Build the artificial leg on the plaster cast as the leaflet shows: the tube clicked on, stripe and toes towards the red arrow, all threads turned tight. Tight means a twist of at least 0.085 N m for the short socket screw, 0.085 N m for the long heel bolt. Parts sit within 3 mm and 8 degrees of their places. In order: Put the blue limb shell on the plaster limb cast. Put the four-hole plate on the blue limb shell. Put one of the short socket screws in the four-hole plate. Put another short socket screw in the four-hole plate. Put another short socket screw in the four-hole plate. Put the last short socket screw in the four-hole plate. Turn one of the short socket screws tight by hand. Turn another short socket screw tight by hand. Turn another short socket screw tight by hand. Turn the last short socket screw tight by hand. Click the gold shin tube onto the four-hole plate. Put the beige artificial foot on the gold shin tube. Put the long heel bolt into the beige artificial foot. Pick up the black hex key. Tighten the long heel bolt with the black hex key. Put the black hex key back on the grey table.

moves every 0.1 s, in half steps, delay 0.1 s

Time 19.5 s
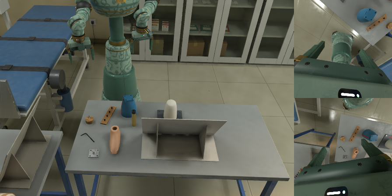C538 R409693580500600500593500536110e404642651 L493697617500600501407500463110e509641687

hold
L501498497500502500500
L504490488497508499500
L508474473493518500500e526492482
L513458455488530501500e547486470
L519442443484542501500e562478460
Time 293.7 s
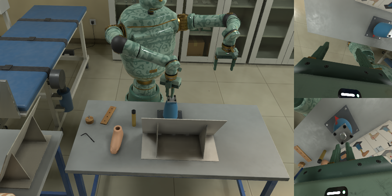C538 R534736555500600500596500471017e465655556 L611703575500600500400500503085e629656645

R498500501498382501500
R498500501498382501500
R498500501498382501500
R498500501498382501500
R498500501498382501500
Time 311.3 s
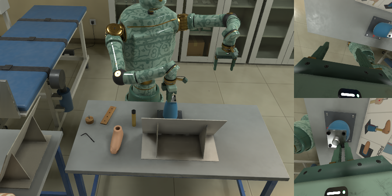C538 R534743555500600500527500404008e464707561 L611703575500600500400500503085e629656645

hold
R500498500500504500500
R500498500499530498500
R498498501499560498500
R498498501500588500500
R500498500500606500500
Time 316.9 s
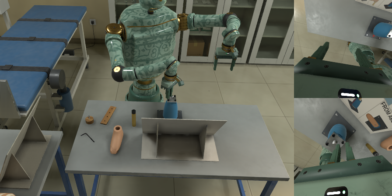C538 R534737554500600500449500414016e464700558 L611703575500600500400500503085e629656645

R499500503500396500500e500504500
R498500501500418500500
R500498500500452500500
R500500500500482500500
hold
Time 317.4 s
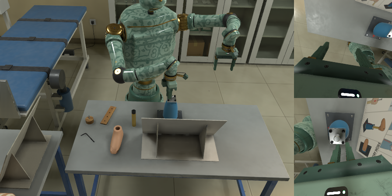C538 R534737555500600500526500404016e465703559 L611703575500600500400500503085e629656645

hold
R499508503
R499516503
R499526503
R498528501
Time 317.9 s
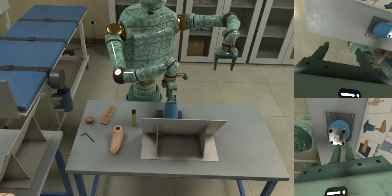C538 R534739555500600500527500404016e465704560 L611703575500600500400500503085e629656645

R500522500
R500512500
hold
R498500501500500500483
hold
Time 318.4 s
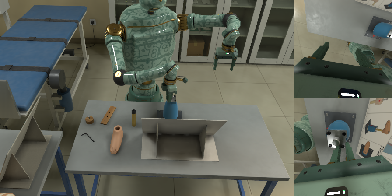C538 R534743555500600500527500404016e465708561 L611703575500600500400500503085e629656645

hold
hold
R500500500500504500500
R500500500500528500500
R500500500500556500500
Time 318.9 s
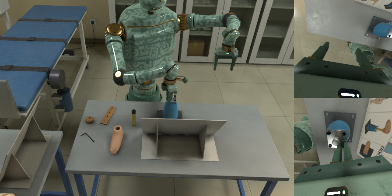C538 R534743555500600500524500403008e464708561 L611703575500600500400500503085e629656645

R500500500500582500500
R500500500500598500500e492482491
R500500500500606500500
R500500500499608498500
R500500500499608498500
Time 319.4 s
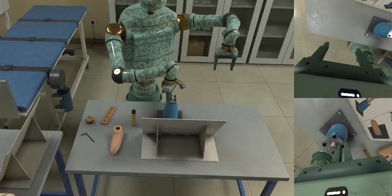C538 R534743555500600500447500415008e463703559 L611703575500600500400500503085e629656645

R500500500500608500500
R500500500500608500500
R500500500500608500500e497480492
R500498500500606500500
R500498500499608498500
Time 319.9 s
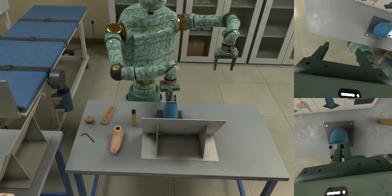C538 R534743555500600500400500496008e461696556 L611703575500600500400500503085e629656645

R503498501499608498500
R503498501500606500500
R504500502502594499500
R503500501501576497500
R503500501499554498500
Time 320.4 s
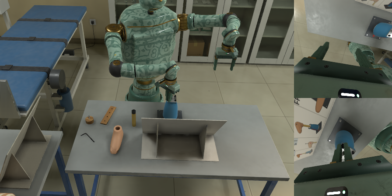C538 R534743555499600500434500575008e461689554 L611703575500600500400500503085e629656645

R503500501500538500500
R503500501500526500500
R502500499499518498500
R502500499499514498500
R502500499500514500500e501506502
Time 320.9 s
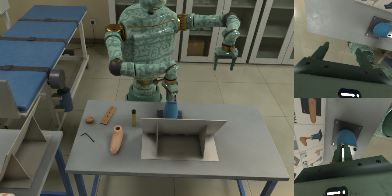C538 R534743555500600500458500591008e461687554 L611703575500600500400500503085e629656645

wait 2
R503500501499500498500
hold
R502500499499500498510
R502500499499498498508
hold
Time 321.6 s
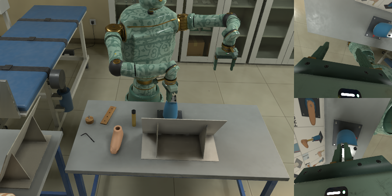C538 R534743555499600500463500593010e461687554 L611703575500600500400500503085e629656645

R501498502500500500500
R499496503
R498486501
R498476501500496500500
R501464504500480500500
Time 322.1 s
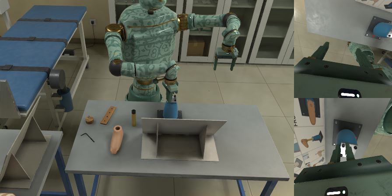C538 R534743555500600500463500593016e461687554 L611703575500600500400500503085e629656645

R504458507500462500500
R510462508500436500500
R514474510500414500500
R515486512500400500500
R515494512500396500500
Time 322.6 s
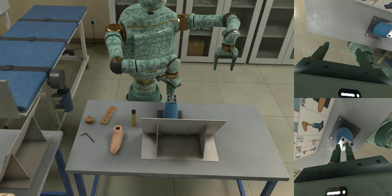C538 R536734556500600500427500568016e463684554 L611703575500600500400500503085e629656645

R513498513500396500500
R511498512498396501500e520534511
R511498512498394501500
R512500511500394500500
R511502512500396500500
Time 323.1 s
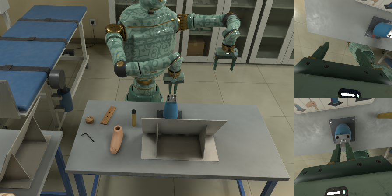C538 R539733559500600500402500481016e468691556 L611703575500600500400500503085e629656645

R509504513500396500500
R510504515499396498500e518538516
R510504515499396498500e516528513
R510508515500400500500e511516509
R508510516500408500500e509508506
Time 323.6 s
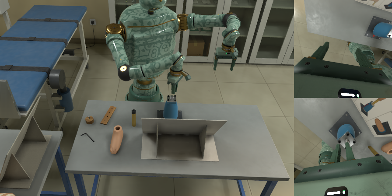C538 R542734562500600500458500409016e472699560 L611703575500600500400500503085e629656645

R506510513500428500500e506510505
R504506509500452500500e502506503
R501502504500476500500
R499500503
hold
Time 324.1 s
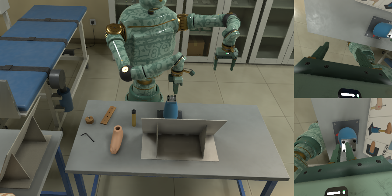C538 R544736565500600500513500401016e474701561 L611703575500600500400500503085e629656645

hold
R500512500
R500526500
R502532499
R501528497
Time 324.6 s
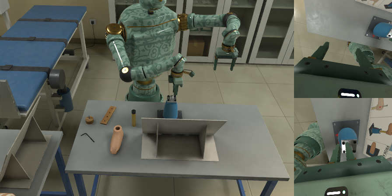C538 R544738565500600500513500401016e474703562 L611703575500600500400500503085e629656645

R499518498
R498506501500500500484
hold
hold
hold
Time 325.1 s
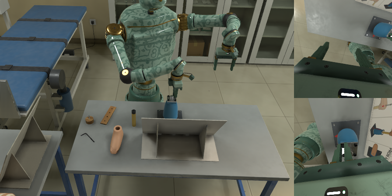C538 R544742564500600501513501401008e474706563 L611703575500600500400500503085e629656645

R500498500499504498500
R500498500499530498500
R500498500500562500500
R500498500500592500500
R499498503500610500500e494472487
R498498501500618500500
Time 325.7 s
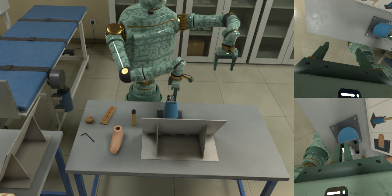C538 R544743564500600500473500404008e473703561 L611703575500600500400500503085e629656645

R500498500500622500500
R500498500500622500500
R500496500500620500500e498472489
R500496500500620500500
R500496500500622500500
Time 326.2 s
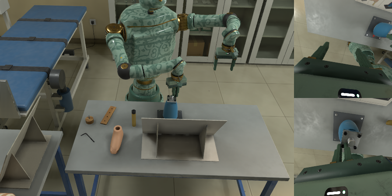C538 R544743564500600500402500478008e472695558 L611703575500600500400500503085e629656645

R500496500500622500500
R500496500500620500500
R501496502500620500500e499472496
R501496502499620498500
R501496502499620498500
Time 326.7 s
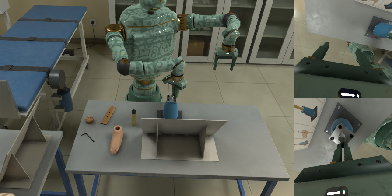C538 R544743564499600500435499576008e472687556 L611703575500600500400500503085e629656645

R500496500501622497500
R500496500502622499500
R501496502502620499500
R501496502500620500500
R501496502502620499500
